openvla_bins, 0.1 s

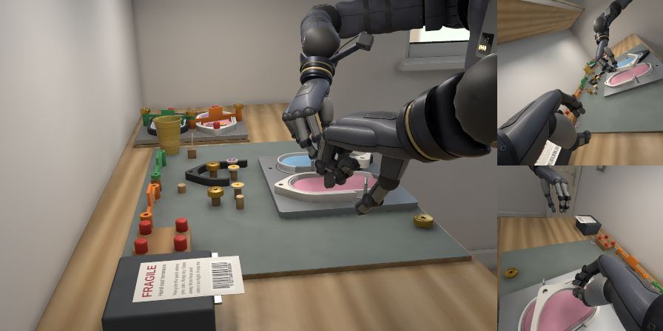R 136 -23 838, 28 96 9, -66 26 -71, 1, tips 15 40 125, 23 55 125, 7 56 125, -10 43 56, -22 42 51. L 119 29 554, -20 76 62, 52 62 -59, 34, tips 15 -22 125, 24 -71 125, 7 -72 125, -10 -41 66, -22 -39 59. Base. Camera 360, -3 -94 -33

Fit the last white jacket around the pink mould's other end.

140 128 126 127 102 119 0 128 128 128 128 128 128 128 128 128 128 128 128 128 128 128 128 128 128 128 128 128 89 128 128 128 128 128 128 128 128 128 128 128 128 128 128 128 128 128 128
